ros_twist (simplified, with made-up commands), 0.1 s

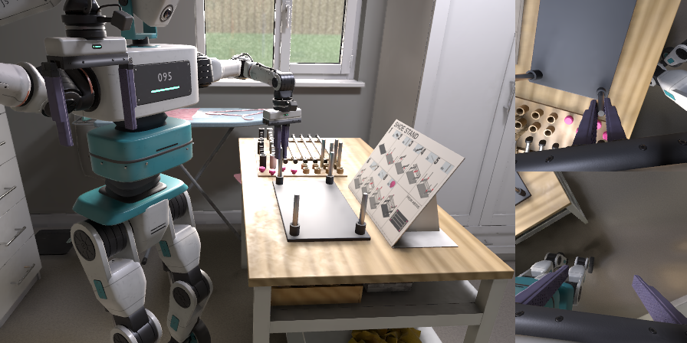R 259 -282 365, 0 0 -100, 0 -100 0, 128. L 270 411 125, 0 0 -100, -50 -87 0, 14. Base. Camera 874 -697 553, -50 79 -36, 84 54 2

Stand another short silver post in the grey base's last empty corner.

right_twist: {linear: {x: 0.000, y: 0.000, z: 0.000}, angular: {x: 0.00, y: 0.00, z: 0.00}}
right_gripper: {position: 0.128}
left_twist: {linear: {x: 0.004, y: -0.003, z: -0.054}, angular: {x: 0.00, y: 0.00, z: 0.00}}
left_gripper: {position: 0.000}
cmd_vel: {linear: {x: 0.000, y: 0.000}, angular: {z: 0.00}}
